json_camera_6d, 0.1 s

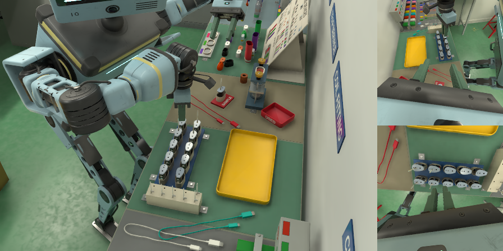R -21 -33 1169, -1 73 68, 6 68 -73, 14. L 108 -301 1258, -29 95 -13, -84 -19 51, 50. Base. Camera 1720, 0 -74 -67
{"right": {"position": [-0.021, -0.033, 1.169], "rotation": [0.998, -0.038, 0.050, 0.063, 0.679, -0.731], "gripper": 0.014}, "left": {"position": [0.108, -0.301, 1.258], "rotation": [-0.454, -0.260, -0.852, -0.842, -0.186, 0.506], "gripper": 0.050}, "base": [0.000, 0.000, 0.000]}

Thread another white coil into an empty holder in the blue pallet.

{"right": {"position": [-0.011, -0.002, 1.133], "rotation": [0.948, -0.211, 0.239, 0.319, 0.645, -0.695], "gripper": 0.014}, "left": {"position": [0.108, -0.300, 1.258], "rotation": [-0.454, -0.260, -0.852, -0.842, -0.187, 0.506], "gripper": 0.050}, "base": [0.000, 0.000, 0.000]}
